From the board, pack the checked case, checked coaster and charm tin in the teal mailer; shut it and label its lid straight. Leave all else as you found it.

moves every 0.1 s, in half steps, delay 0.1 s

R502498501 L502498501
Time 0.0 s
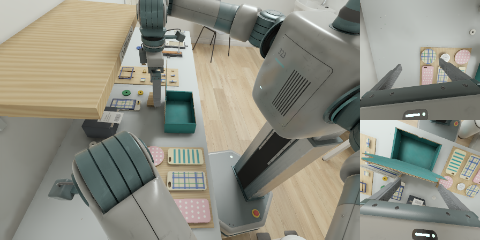C549 R482607376500600500519500402128e486552460 L483616271500600500481500598128e539582217

R502470501
R502426501
R502384499e505418494
R502362499e510394493
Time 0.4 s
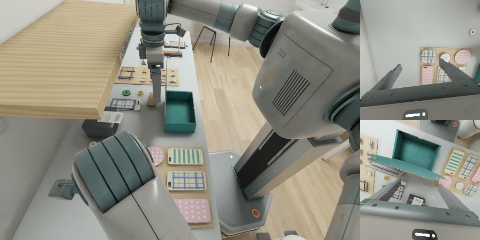C549 R482604376500600500519500402128e486550460 L483616271500600500481500598128e539582217

R504382499e510408493
R504424501
hold
hold
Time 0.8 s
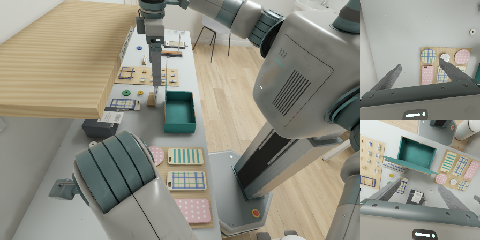C549 R482585376500600500519500402128e487536459 L483615271500600500481500598128e539582217

hold
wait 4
R504498501
hold
hold
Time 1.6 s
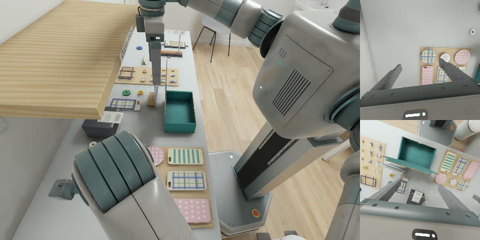C549 R482584376500600500519500402128e487535458 L483616271500600500481500598128e539582217

hold
hold
B497499499
B488496496
B476491491
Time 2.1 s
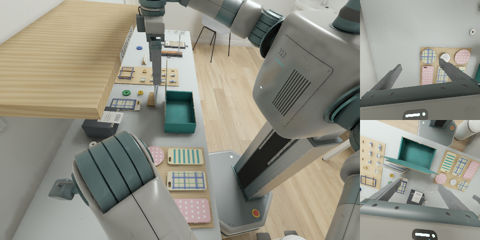C549 R483584376500600500519500402128e488535459 L483616271500600500481500598128e539582218

B465487487
B455484484
B448482482
B443480480
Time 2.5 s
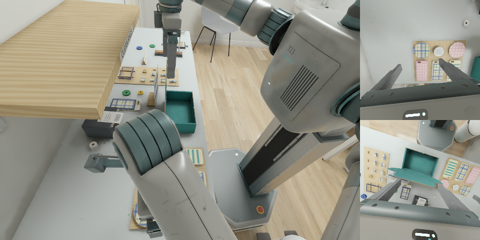C549 R494584386500600500516500401128e504535471 L491616281501600500484500599128e547582228

B440479478
B440479478
B442480479
R500498500 B447482481
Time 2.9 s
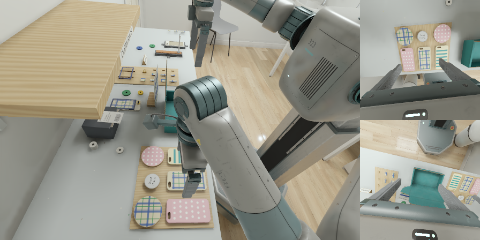C549 R519584406500600500510500400128e535535491 L509616302500600500490500599128e562582245

B453484483
B462487486
B473490490
B485494494
